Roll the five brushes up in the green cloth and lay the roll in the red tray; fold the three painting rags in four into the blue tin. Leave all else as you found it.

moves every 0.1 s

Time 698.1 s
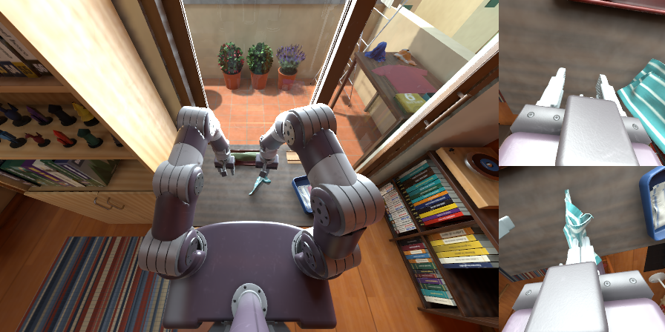C557 R520678356500600500600500492005e533564317 L470702369500600500600500492055e466582338 E500557

R505482498500498500500
R505482498500498500500
R505482498500498500500
R507482498500498500500
R511484496499498500500
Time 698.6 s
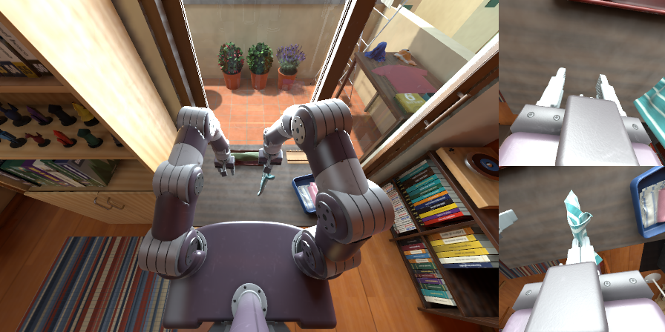C557 R523669356500600500600500495005e536558313 L470702369500600499600500492055e466582338 E500557

R514486496500497500500
R517488496500497499500
R518489496500497499500
R519489496500497500500
R519489496500496500500
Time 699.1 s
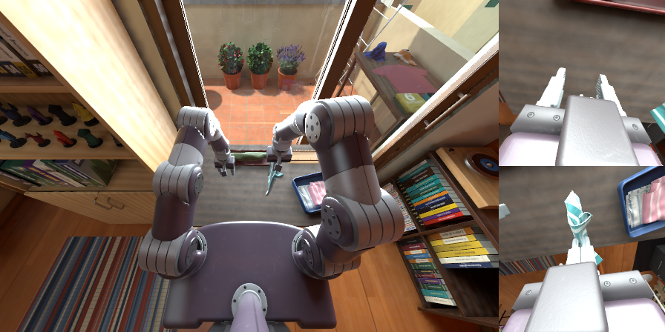C557 R532662354500600500600500501005e541553308 L470702370500600499600500492055e466582339 E500557

R519489496500496500500
R519489496499497499500
R519489496500497499500
R519490496500497500500
R520493496500497500500
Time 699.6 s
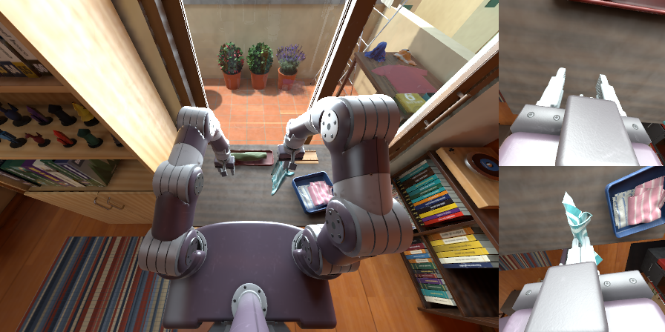C557 R542657353500600500600500507005e546550304 L470702370500600499600500492055e466582339 E500557

R521496496500497500500
R522498496500497499500
R523498496500498499500
R523498496500498500500
R523498495500498500500
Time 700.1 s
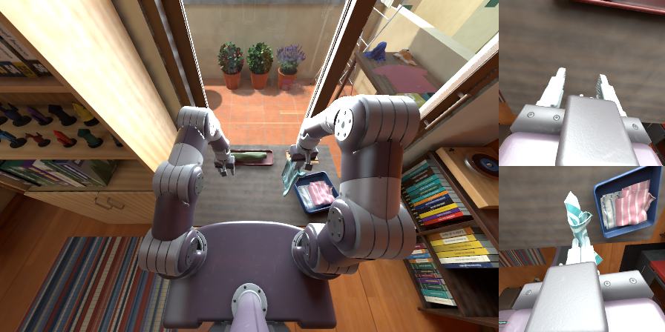C557 R554656351500600500599500512005e551549303 L470702370500600500600500492055e465582339 E500557

R523498495500497499500
R523499496
R522499496500498500500
R522499496500498500500
R523498496500497499500
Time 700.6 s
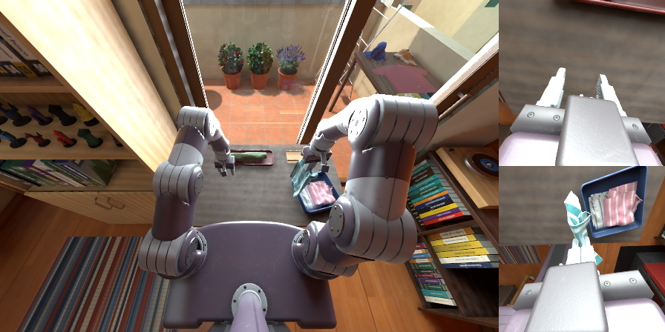C557 R566656350500600500599500516005e556549302 L470702370500600500600500492055e465582339 E500557

R523498496500497499500
R522498495500498500500
R522498496500498500500
R522499497500498499500
R521499498500498499500
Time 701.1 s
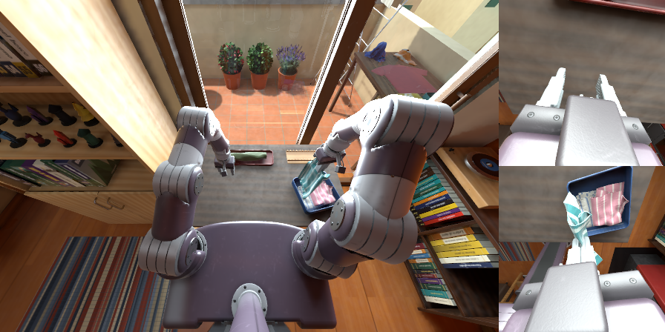C557 R578655348500600500598500520005e562549302 L470702370500600500600500492055e465582339 E500557

R519499499
R518499500500499500500
R516499502
R515500503500499499500
R515500503
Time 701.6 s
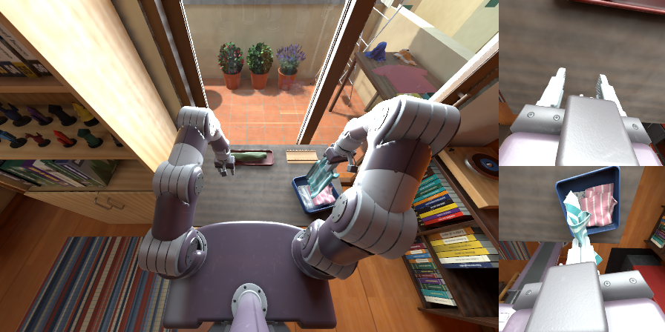C557 R588655349500600499598500522005e566551303 L470702370500600500600500492055e465582339 E500557

R515500502
R515499503501499500500
R515499503
R515500503
R515500503
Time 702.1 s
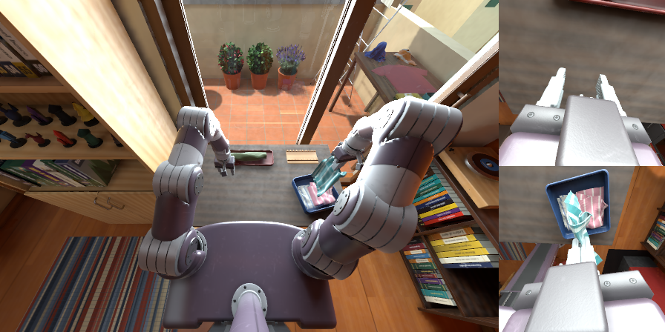C557 R596656351500600500597500523005e571553305 L470702370500600500600500492055e465582339 E500557

R515500503500499499500
R515500502
R515499503500499500500
R515499503
R513500502
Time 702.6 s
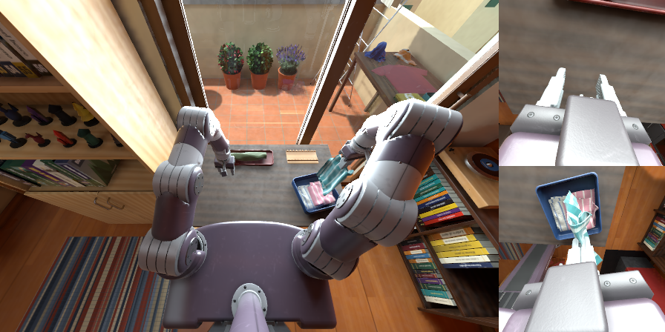C557 R604656353500600500597500524005e575556307 L470702370500600500600500492055e465582339 E500557

R511500502
R508499501
R504499500
R501499499
hold
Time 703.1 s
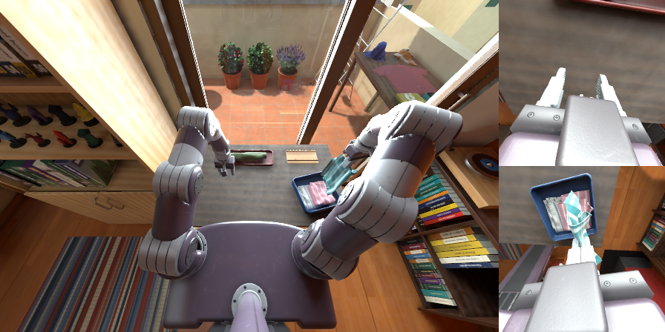C557 R608657354500600500597500524005e577557308 L470702369500600500600500492055e465582339 E500557

hold
hold
hold
hold
R498498499
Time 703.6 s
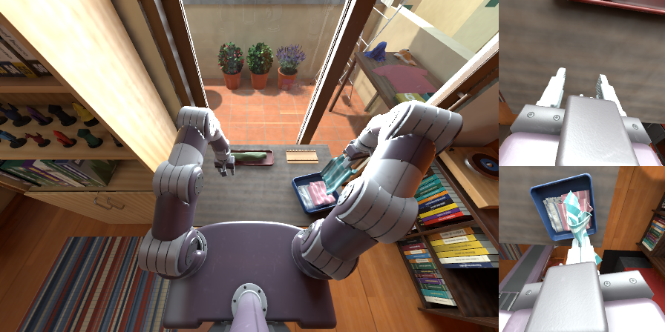C557 R608656354500600500597500524005e577557308 L470702369500600500600500492055e465582339 E500557

hold
hold
R498499499
hold
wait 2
R500499499500499500500
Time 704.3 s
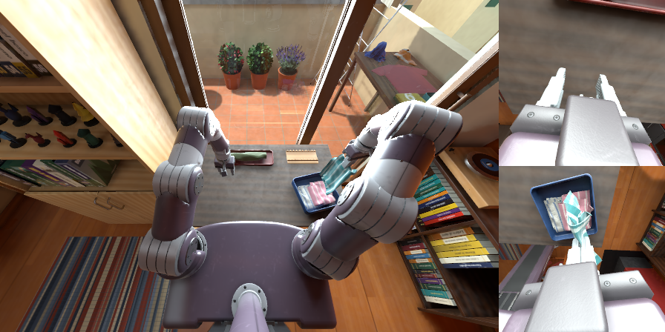C557 R608656354500600500597500524005e577557308 L470702369500600500600500492055e465582339 E500557

R502502498500498500500
R505505497500497500500
R507506496500497500500
R507506496501497500500
R507506496501497499500
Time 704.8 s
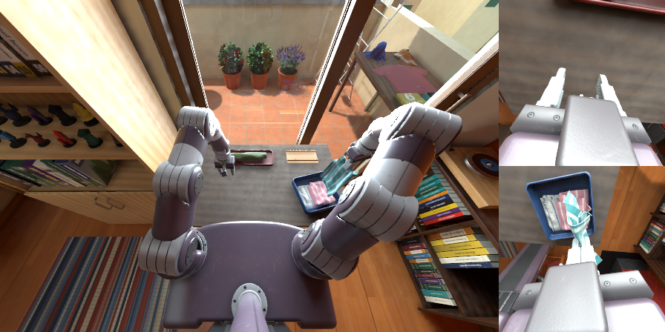C557 R611659353500600500596500529005e579559309 L470702369500600500600500492055e465582338 E500557

R507506497500497499500
R506506497
R505507497500498500500
R504508497
R502508498
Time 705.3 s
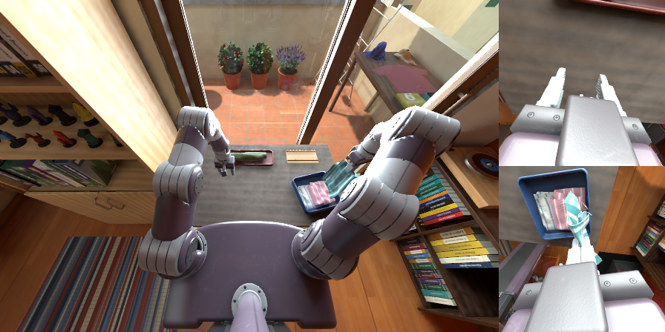C557 R614664352500600500594500533005e582561310 L470702369500600500600500492055e465582338 E500557

R500509499
R499510499
R499509499
R498508499
R496508498
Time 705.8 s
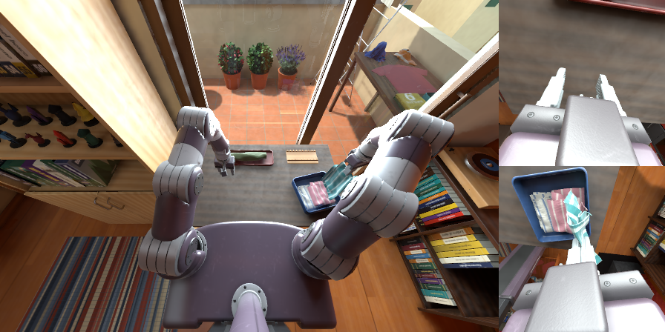C557 R614669352500600500595500533005e583564311 L470702369500600500600500492055e465582338 E500557

R495508498
R495506498
R494506498
R493506497
R492506497
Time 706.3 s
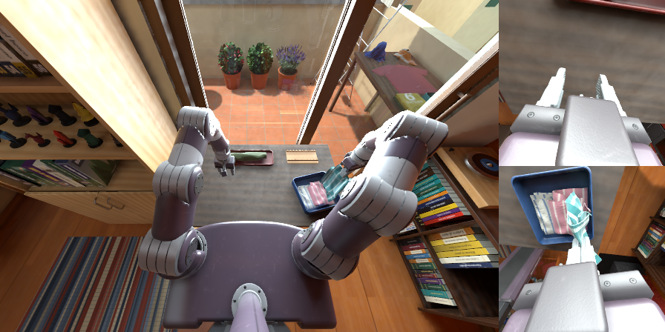C557 R612673352500600500595500533005e583566312 L470702369500600500600500492055e465582338 E500557

R491506497
R490506497
R489507496
R488507496
R488508496
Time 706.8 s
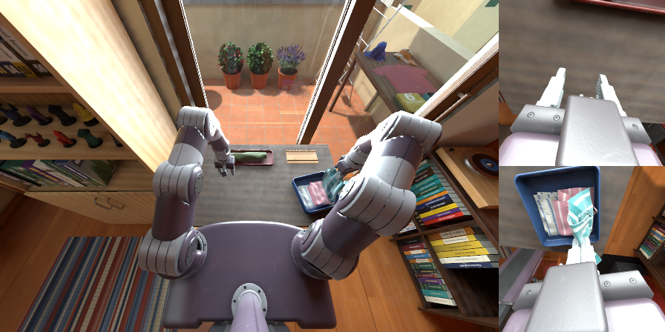C557 R607677350500600500595500533005e582567313 L470702369500600500600500492055e465582339 E500557

R488507496
R487508496
R487508496
R488508496500501500500
R488508496
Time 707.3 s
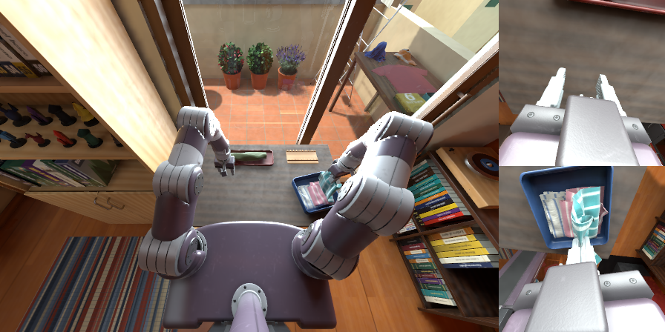C557 R601682349500600500595500532005e580568315 L470702369500600500600500492055e465582339 E500557

R488508496500501500500
R488508496
R488508496500501500500
R487508496501502500500
R487508496
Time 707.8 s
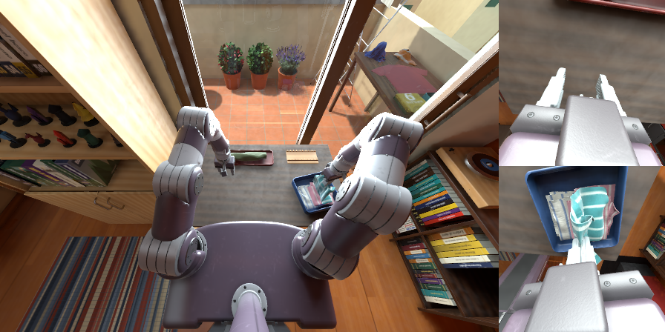C557 R595687347500600500595500530005e577570316 L470702369500600500600500492055e465582338 E500557

R488508496500501500500
R488509495500501500500
R487509496500501500500e494507501 Le500501501
R487509496500501500500
R487508496500501500500
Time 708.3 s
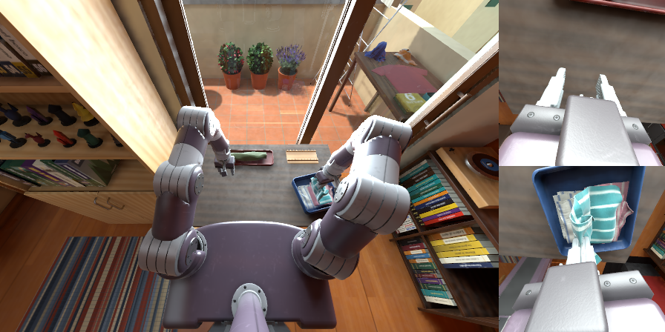C557 R589692346500600500596500528005e575573317 L470702369500600499600500492055e465582339 E500557

R488508496500501500500
R488509496
R489508496500501500500
R491507497
R492507497
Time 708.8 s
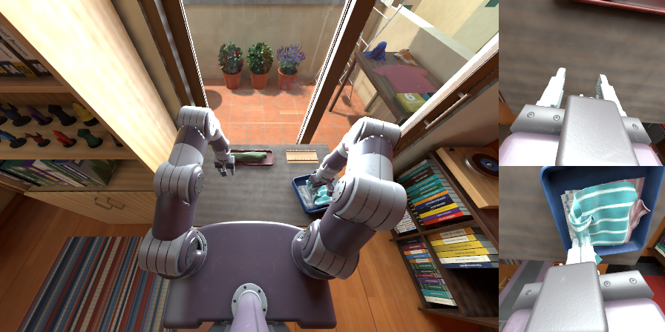C557 R583697344500600500596500526005e572576319 L470702369500600500600500492055e465582339 E500557

R492507497500501500500
R492507497
R492507497
R492507497
R492506497501501500500
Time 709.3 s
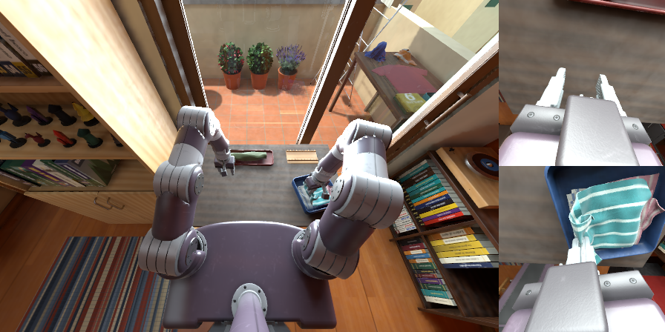C557 R580702343500600499597500526005e571579321 L470702369500600500600500492055e465582339 E500557

hold
R498501498
R499499499
hold
R499499499
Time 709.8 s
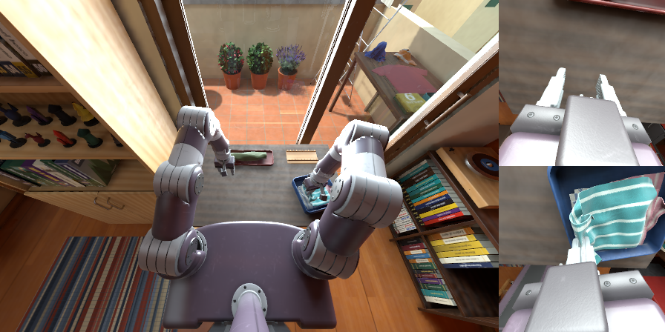C557 R578703343500600500597500525005e570579322 L470702369500600500600500492055e465582339 E500557

R499501499
R498503498
R498504498
R500504498
R503502499
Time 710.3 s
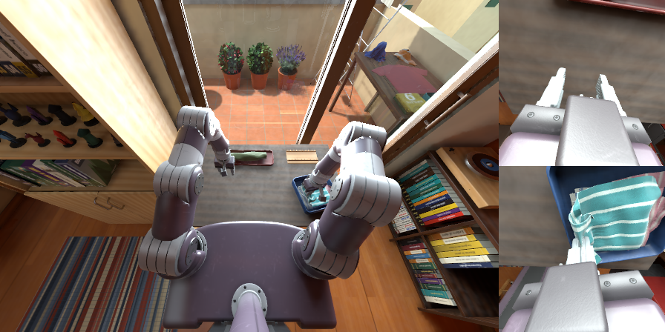C557 R578705342500600500597500525005e570581322 L470702369500600500600500492055e465582339 E500557

R505500500
R507498501
R508498501
R509499501
R509499501
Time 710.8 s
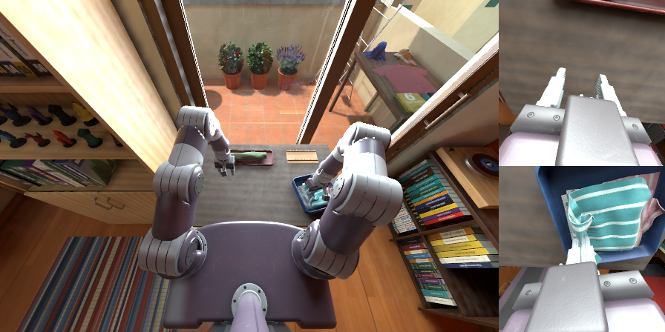C557 R582705343500600500597500525005e573581322 L470702369500600500600500492055e465582339 E500557

R509500502
R510501502
R510502502
R510502502
R510503502
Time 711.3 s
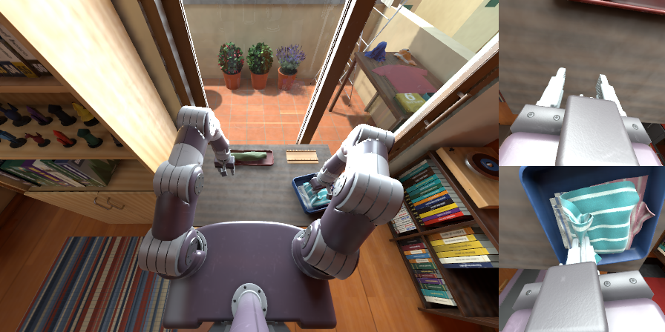C557 R588706345500600500597500525005e576583322 L470702369500600500600500492055e465582339 E500557

R509503501
R508504501
R508505501
R507505501
R507505501
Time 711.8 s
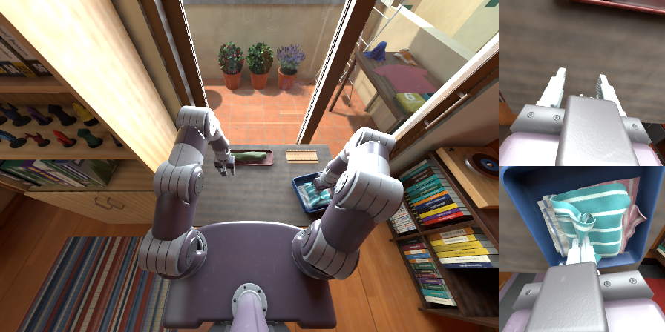C557 R592709346500600500597500525005e579587322 L470702369500600500600500492055e465582339 E500557

R506505501
R505506500
R504506501
R504507500
R503507500
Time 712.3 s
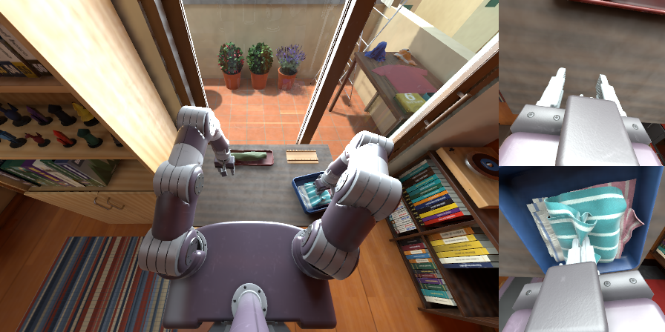C557 R595713347500600500597500525005e582591323 L470702369500600500600500492055e465582339 E500557

R502506500
R501503500
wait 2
R499499499
R499500499
R499502499
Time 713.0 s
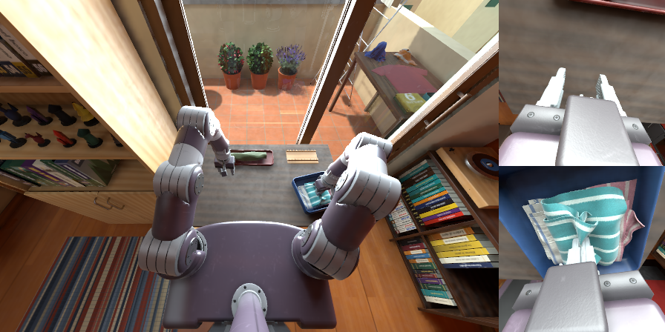C557 R596715347500600500597500525005e582593324 L470702369500600500600500492055e465582339 E500557

R500503499
R500504499
R500503499
R500502499
hold
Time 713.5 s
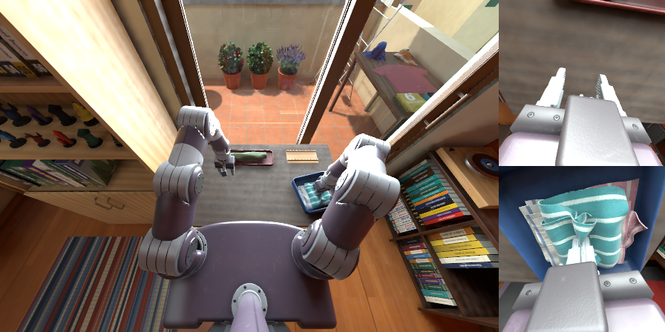C557 R596717347500600500597500525005e583595324 L470702369500600500600500492055e465582339 E500557

hold
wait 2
R502499500500500500516
R505499501
R504499501
hold
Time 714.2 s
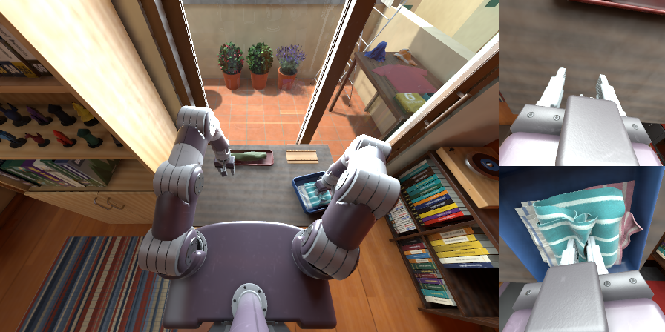C557 R598717347500600500597500525021e584595324 L470702369500600500600500492055e465582339 E500557

hold
hold
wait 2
R504498500500500500523
R508498501
R507498501
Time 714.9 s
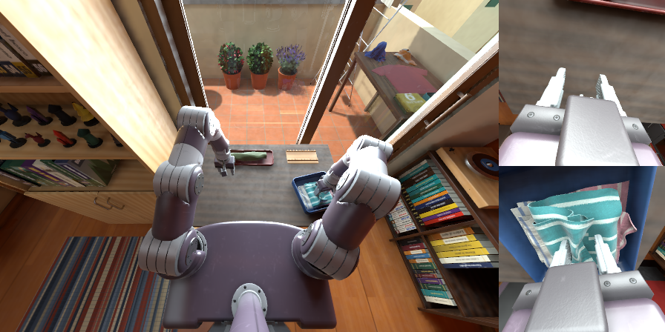C557 R600717348500600500597500525044e585595324 L470702369500600500600500492055e465582339 E500557

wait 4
R499499499
hold
hold
R503498500500500500521
R506497501
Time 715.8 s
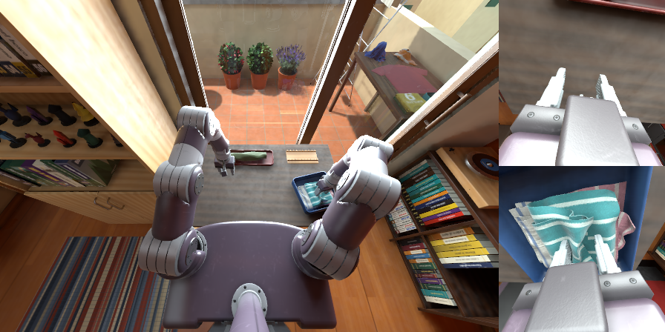C557 R601716348500600500597500525044e585596323 L470702369500600500600500492055e465582339 E500557

hold
R501499499
hold
hold
hold
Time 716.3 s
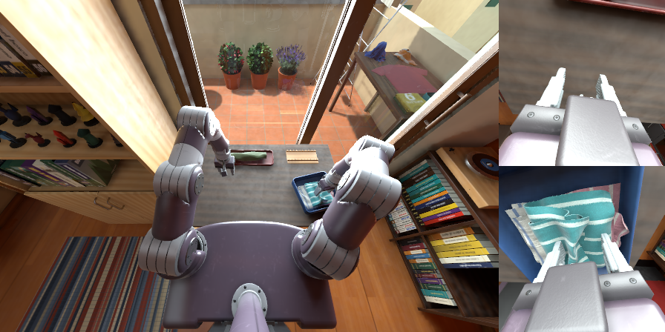C557 R602716348500600500597500525065e586596323 L470702369500600500600500492055e465582339 E500557

hold
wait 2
R499493499
R499487499
R499484499
R499484499
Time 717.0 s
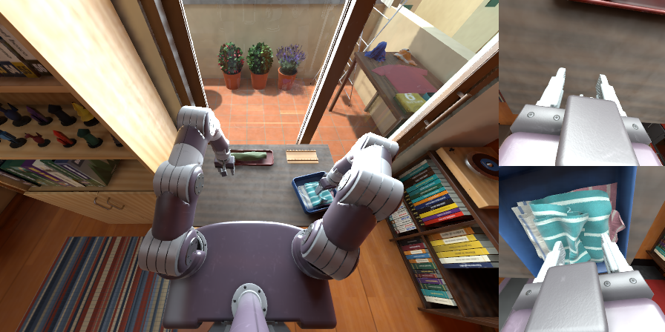C557 R602711348500600500597500525065e585592322 L470702369500600500600500492055e465582339 E500557

R499485499
R499485499
R498485499
R498487499
R499491499
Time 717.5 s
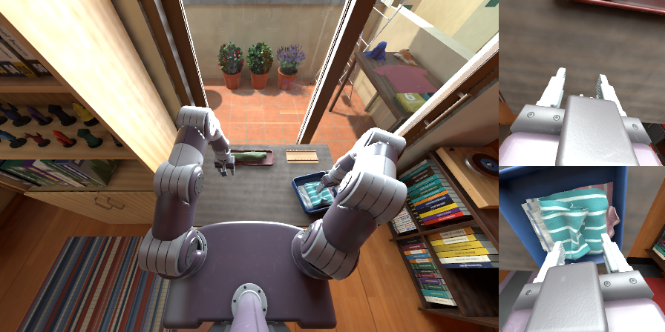C557 R602705348500600500597500525065e584586321 L470702369500600500600500492055e465582339 E500557

R499494500
hold
hold
hold
R496502498500500500473
R493504498
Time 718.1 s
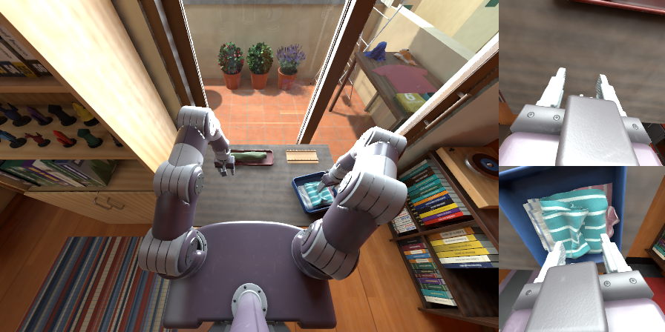C557 R601704348500600500597500525048e584585321 L470702369500600500600500492055e465582339 E500557

R492506499
R492506500
R492505499
R492505498
hold
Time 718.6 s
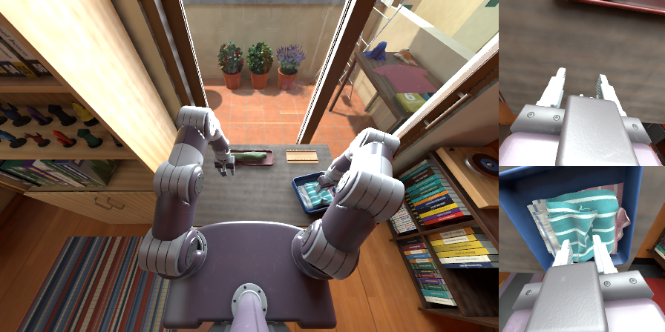C557 R597708348500600500597500524038e582587322 L470702369500600500600500492055e465582339 E500557

hold
hold
R499504499
R498509499
R498511499
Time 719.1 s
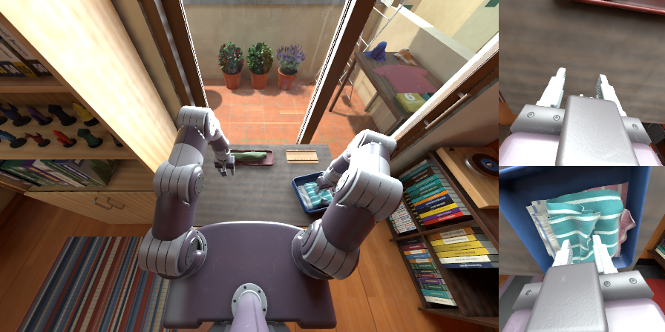C557 R597711348500600500597500525038e582589323 L470702369500600500600500492055e465582339 E500557

R499510499
R499510499
R499510499
R499506499
hold
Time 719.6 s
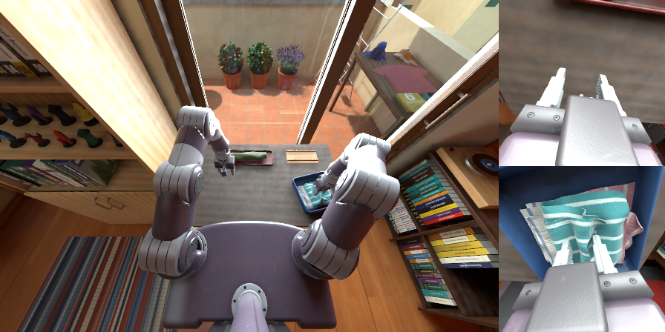C557 R597716348500600500597500525038e583594324 L470702369500600500600500492055e465582338 E500557

hold
hold
R498502499
R497504499
R497505498
R497505498
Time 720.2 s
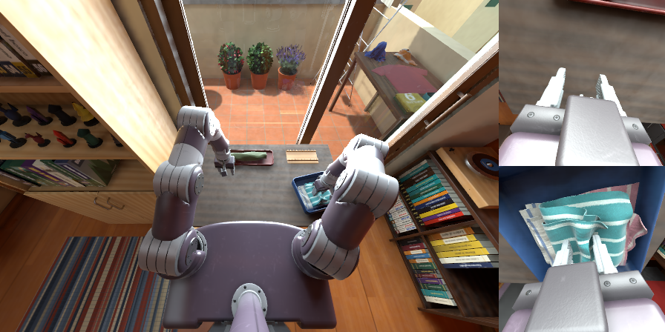C557 R596717348500600500597500525038e583595325 L470702369500600500600500492055e465582339 E500557

R498506499
R499506499
hold
R500503499
hold
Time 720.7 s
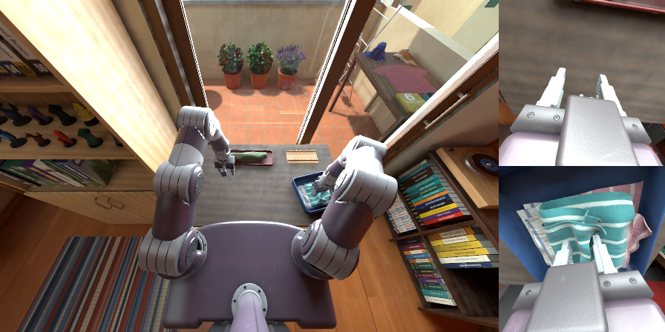C557 R596719348500600499597500525038e583597325 L470702370500600500600500492055e465582339 E500557

hold
hold
R499499499
hold
R499499499500500500515
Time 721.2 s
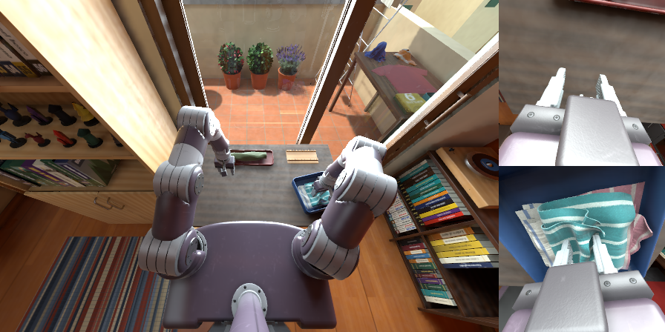C557 R596720348500600500597500525038e583598325 L470702370500600500600500492055e465582339 E500557

hold
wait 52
R500500500
hold
hold
hold
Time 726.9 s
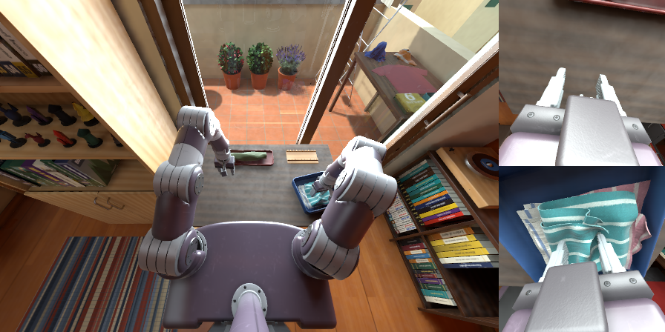C557 R596720348500600500597500525053e583598325 L470702369500600500600500492055e465582339 E500557

R502500499500500500518
R504500500
R504499501
R503499500
R502499500
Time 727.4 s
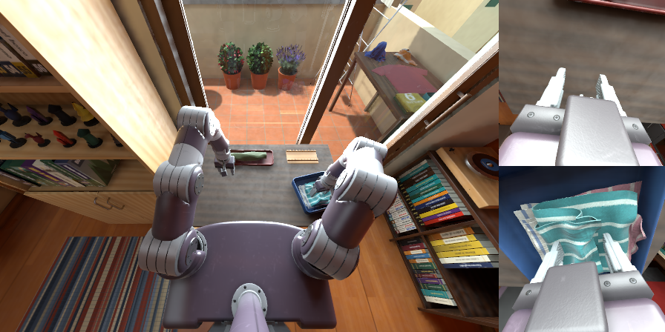C557 R598720348500600499597500525071e584598325 L470702369500600500600500492055e465582339 E500557

hold
hold
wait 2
R497499498
R494499498
R493499498
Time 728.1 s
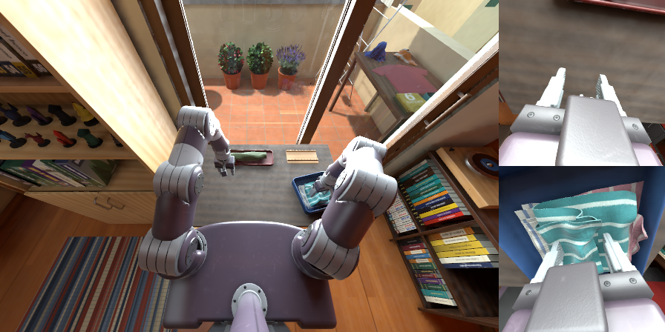C557 R597720348500600499597500525071e583598325 L470702369500600500600500492055e465582339 E500557

R493498497
R495494497
R498491499
R499489500
R499489499
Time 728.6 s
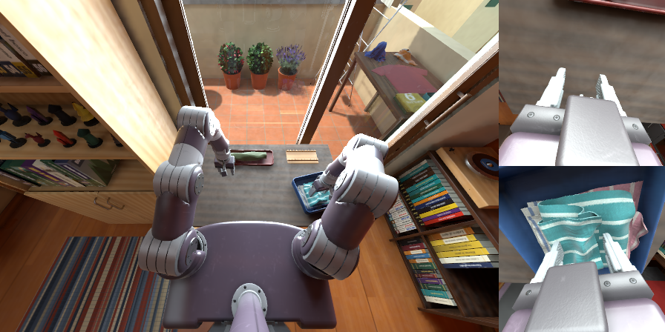C557 R595717348500600499597500525071e582595325 L470702369500600500600500492055e465582339 E500557

R499488499
R500489499
R499492499
hold
R499499499
hold
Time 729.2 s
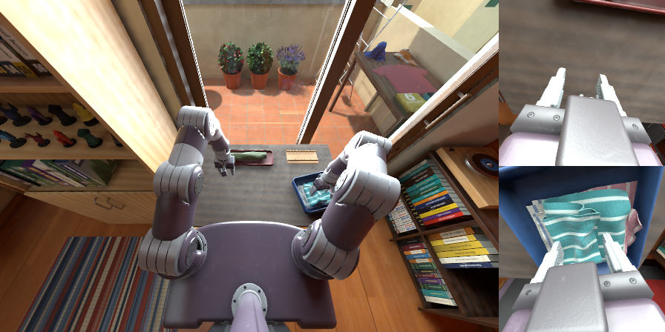C557 R595713348500600499597500525071e582592324 L470702369500600500600500492055e465582339 E500557

R500499499501500500468
R503496499
R505494499
R506494500
R506495500
